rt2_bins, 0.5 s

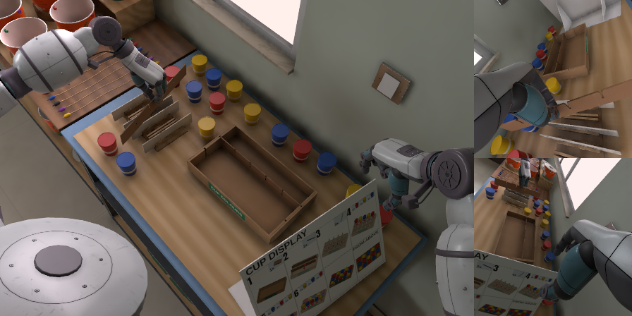R 653 -359 390, 0 0 -100, 64 77 0, 48, tips 22 11 153, 22 104 155, 8 55 93. L 774 346 155, 2 -5 -100, -20 98 -5, 0, tips 21 -50 153, 25 -67 154, 9 -55 79. Camera 112 -285 1169, 49 24 -84, 48 -88 2

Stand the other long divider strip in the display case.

0 128 128 128 128 128 128 152 128 128 128 128 128 128 128 128 128 110 45 128 137 129 201 255 128 128 128 128 128 128 128 128 128
